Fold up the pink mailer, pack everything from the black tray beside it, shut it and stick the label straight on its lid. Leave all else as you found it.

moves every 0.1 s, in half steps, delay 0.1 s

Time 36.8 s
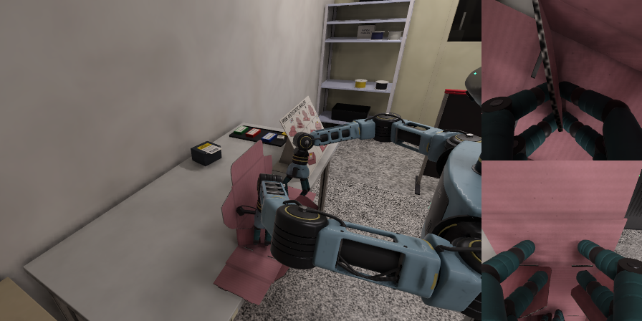C529 R549660468483594470588501452042t519466633i519524633m481524633r481477633e634599486 L514666417488599501510500600000t519502628i519490628m481494630r481503630e527590343

hold
hold
hold
R536506520494504509500t500501500i500499500m500499500r500501500
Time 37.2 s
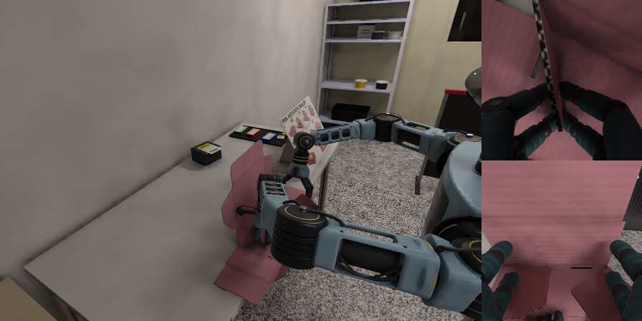C529 R550660469483594470588501452097t519443631i519556631m481556631r481444631e634599486 L514666417488599501510500599000t519502628i519490628m481494630r481504630e527590344

R575512539487506517500t500505501i500492501m500493501r500508501
R609516553482508525500t500502500i500498500m500498500r500502500
R619518557482508528500t500505501i500492501m500492501r500508501e660504513
R620518556482508528500t500501499i500500499m500500499r500499499
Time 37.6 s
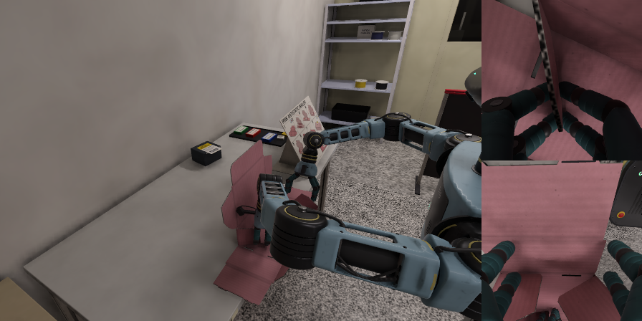C529 R557661472477592467587504450091t519446632i519553632m481554632r481447632e648600489 L514666417488599501510500599000t519502628i519490628m481494630r481504630e527590344

R620518556479508527500t500504501i500493501m500493501r500507501
R620518558479508527500t500500499i500501499m500501499r500499499
R611526556477508528500t500504500i500492500m500493500r500508500
R574570542471510529500t500502499i500499499m500498499r500501499
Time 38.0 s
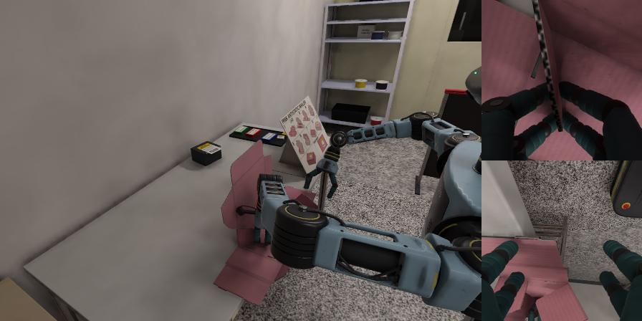C529 R580664482459581458582513445083t519449632i519549632m481549632r481451632e674600488 L514666417488599501510500599000t519502628i519490628m481494630r481503630e527590344

R530612522465510531500t500504500i500495500m500495500r500505500
R483600484471506522500t500513500i500481499m500481499r500519499
R456550454486504511500t500501500i500501500m500501500r500499500
R456474447505502497500
